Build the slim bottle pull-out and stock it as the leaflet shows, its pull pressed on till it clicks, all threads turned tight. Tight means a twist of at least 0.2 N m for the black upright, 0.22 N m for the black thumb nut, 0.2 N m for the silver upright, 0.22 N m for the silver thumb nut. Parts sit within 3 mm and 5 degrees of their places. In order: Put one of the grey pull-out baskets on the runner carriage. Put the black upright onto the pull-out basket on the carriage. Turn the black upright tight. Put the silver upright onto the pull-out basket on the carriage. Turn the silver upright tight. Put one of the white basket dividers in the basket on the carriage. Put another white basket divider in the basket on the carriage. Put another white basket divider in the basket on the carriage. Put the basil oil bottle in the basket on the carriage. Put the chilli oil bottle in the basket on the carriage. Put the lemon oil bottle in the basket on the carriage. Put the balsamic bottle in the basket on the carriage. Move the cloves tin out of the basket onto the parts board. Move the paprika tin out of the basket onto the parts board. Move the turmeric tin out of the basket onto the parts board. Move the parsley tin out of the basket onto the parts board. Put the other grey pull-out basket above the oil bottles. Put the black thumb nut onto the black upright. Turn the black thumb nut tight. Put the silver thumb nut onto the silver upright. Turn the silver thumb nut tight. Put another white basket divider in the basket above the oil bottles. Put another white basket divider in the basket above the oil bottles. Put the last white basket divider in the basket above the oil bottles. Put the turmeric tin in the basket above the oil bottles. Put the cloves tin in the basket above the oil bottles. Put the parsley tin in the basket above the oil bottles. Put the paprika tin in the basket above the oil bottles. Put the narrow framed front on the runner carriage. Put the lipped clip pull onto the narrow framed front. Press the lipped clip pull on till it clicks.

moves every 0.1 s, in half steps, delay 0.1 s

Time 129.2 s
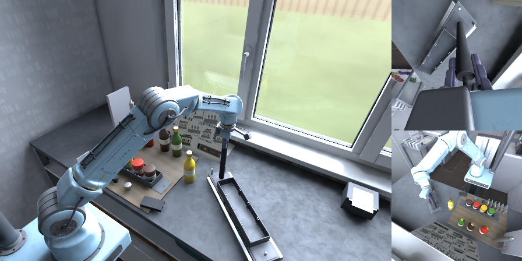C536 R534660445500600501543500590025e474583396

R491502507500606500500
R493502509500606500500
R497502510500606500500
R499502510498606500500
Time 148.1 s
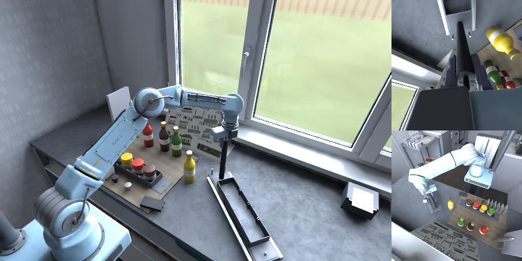C536 R538661450500600501404500473025e461597424

R503500482498616502500e488524521
R499498484498614500500e490520521
R497498484500616500500e490526525
R495498486500616500500
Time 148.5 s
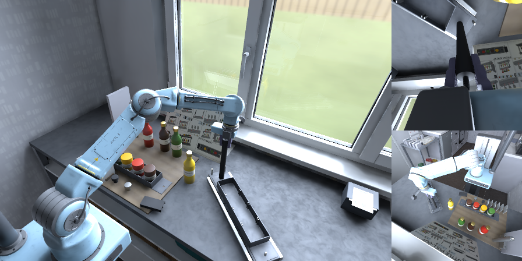C536 R537661448500600501417500556025e458602429

R495498488500614500500
R493498489500614500500
R493498491500614500500
R494498494500596500500
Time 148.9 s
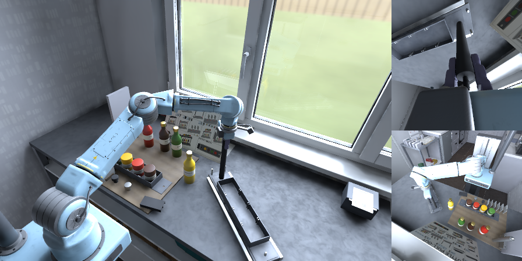C536 R535662446500600500490500600025e454608435

R500496494500554500500
hold
hold
R504496494500500500510
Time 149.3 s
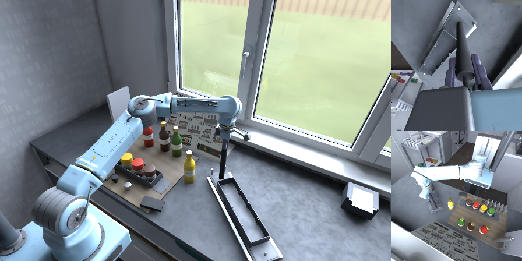C536 R534662446500600500534500594025e453613438

R505496492500500500509
R504498494
R500502500
hold
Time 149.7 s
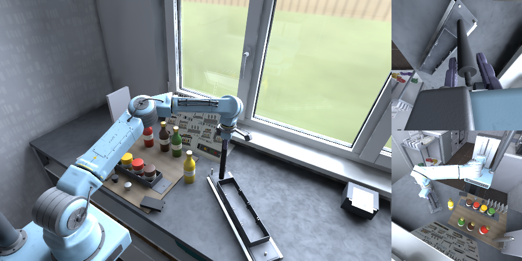C536 R535661445500600500534500594034e453612438

R498500498
R498500494500498500500
R504500494500462500500
R510502499500416500500
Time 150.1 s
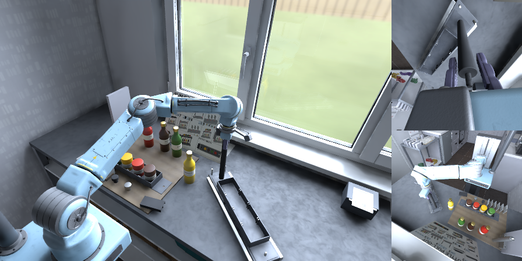C536 R534661445500600500534500594034e453612438

R514502501500392500500
R514500503500386500500
R513500507500384502500e520478474
R511500511500386502500
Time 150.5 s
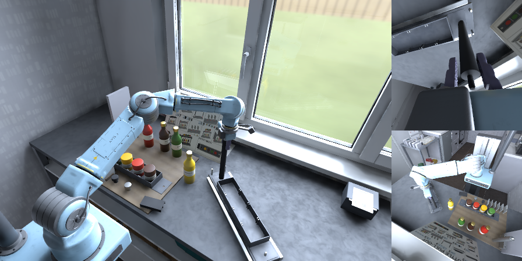C536 R537661445500600500462500592034e456605432

R509500513500386500500
R507498515500386500500
R503500514500386500500
R501500516500388500500
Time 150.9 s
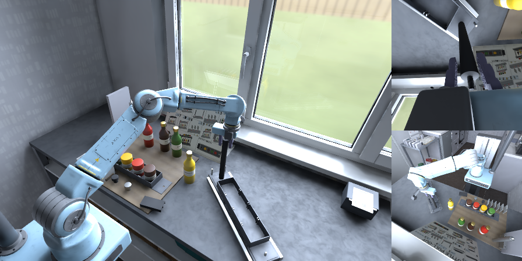C536 R539661448500600500404500529034e461601427

R495500516500388502500
R493500513500388502500
R491502513500386500500
R487500511500386500500
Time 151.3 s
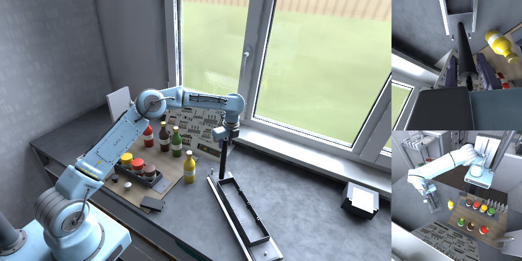C536 R538661451500600500415500447034e463597422

R485500507500386502500e501482486
R486500503500388502500
R484500501500388500500
R484500499500386500500
